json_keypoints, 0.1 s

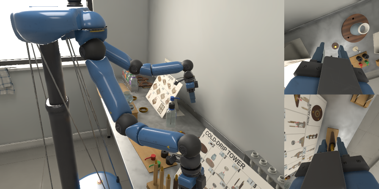R 340 -730 174, 9 -15 -99, -86 -51 0, 35. L 695 -101 250, 22 -14 -97, -50 -87 1, 48. Base. Camera -7 -1201 824, 28 87 -40, 95 -31 1
{"right": {"points": [329.9, -712.7, 292.1, 364.1, -716.5, 173.9, 316.3, -744.5, 173.9]}, "left": {"points": [669.3, -84.4, 365.7, 678.0, -130.6, 250.2, 712.3, -71.4, 249.3]}, "base": [0.0, 0.0, 0.000]}

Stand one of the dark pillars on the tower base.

{"right": {"points": [330.0, -712.7, 292.2, 349.1, -725.4, 174.0, 331.5, -735.7, 174.0]}, "left": {"points": [669.3, -84.1, 365.7, 678.1, -130.5, 250.2, 712.3, -71.3, 249.3]}, "base": [0.0, -0.1, 0.000]}
